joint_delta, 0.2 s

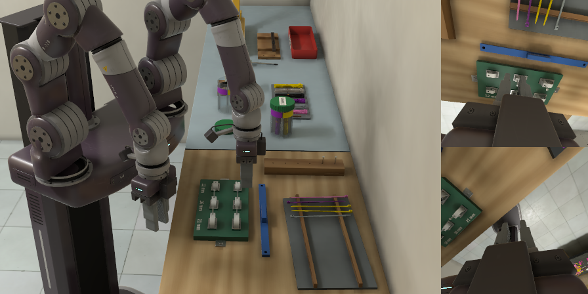R joints -5 -8 37 122 1 28 4, 306 -168 117, 1 1 -100, 0 -100 -1, 24. L joints -11 11 29 117 1 22 40, 356 128 79, 2 -1 -100, 50 -87 2, 20. Torso joints 660. Base. Camera 1016 -1020 920, -47 73 -49, 84 54 0

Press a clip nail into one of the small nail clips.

R500500500500499500501500 L590527488466490530419500 B500500500
